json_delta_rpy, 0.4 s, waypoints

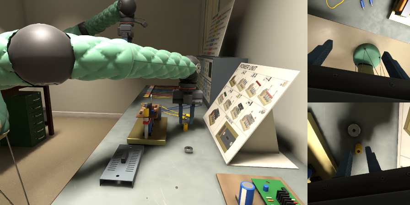R 941 64 844, 0 0 -100, 100 -5 0, 30. L 672 314 1104, 0 0 -100, 0 -100 0, 110. Camera 841 -711 1107, -4 97 -24, 100 4 1

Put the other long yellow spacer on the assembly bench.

{"right": {"position": {"x": -18.1, "y": -16.2, "z": 107.7}}, "left": {"position": {"x": -0.8, "y": 0.0, "z": 0.5}, "rotation": {"roll": 0.0, "pitch": -0.1, "yaw": 0.0}}}
